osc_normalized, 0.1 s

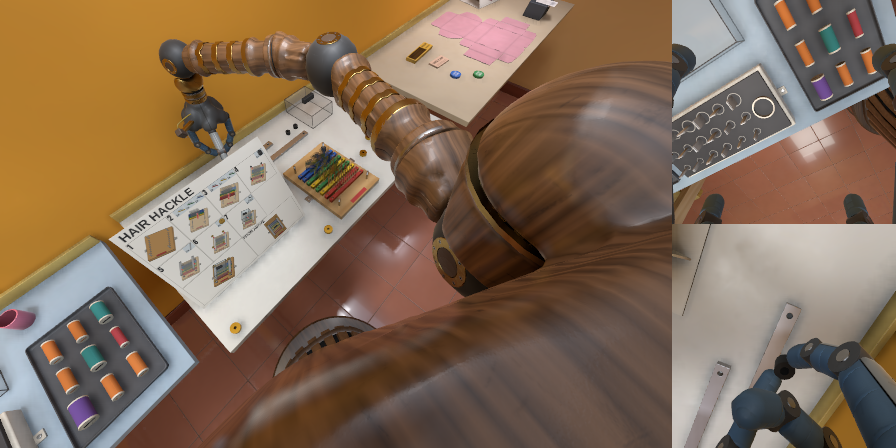R 844 -68 128, -5 6 -100, 100 -6 -5, 103, tips 0 -148 155, 18 0 179, 0 -26 114, -17 0 180. L 413 621 336, 0 0 -100, 50 -87 0, 195, tips 0 110 179, 110 0 179, 0 -110 179, -110 0 179. Base. Camera 90 -34 767, 40 -27 -88, -56 -83 0

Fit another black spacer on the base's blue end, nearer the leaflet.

[-0.003, -0.117, 0.008, 0.003, 0.000, 0.052, -0.05, 0.000, 0.000, 0.000, 0.000, 0.000, 0.000, 0.000, 0.000, 0.000, 0.000, 0.000, 0.000, 0.000, 0.000, 0.000, 0.000, 0.000, 0.000, -1.00, 0.000, 0.000, 0.000, 0.000, 0.000, 0.000, 0.000, 0.000, 0.000, 0.000, 0.000, 0.000, 0.000, 0.000, 0.000]
